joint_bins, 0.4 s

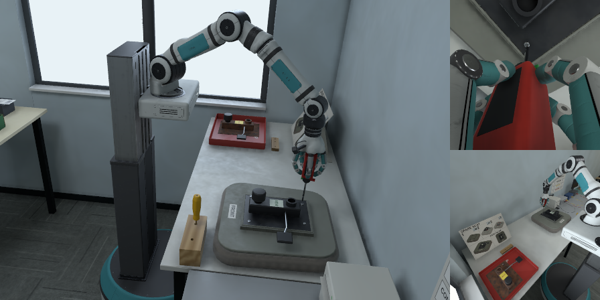R joints 25 49 81 -1 48 -109, 641 -269 237, 3 -3 -100, 9 100 -2, 36, tips 0 -29 145, 25 -5 145, 7 22 144, -15 21 145, -26 -8 146. Torso joints 826. Base. Camera 393 -1548 948, -4 89 -45, 100 8 5

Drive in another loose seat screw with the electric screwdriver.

128 130 132 129 117 126 35 128 128 128 128 128 128 128 128 128 128 128 128 128 128 128 128 128 128 128
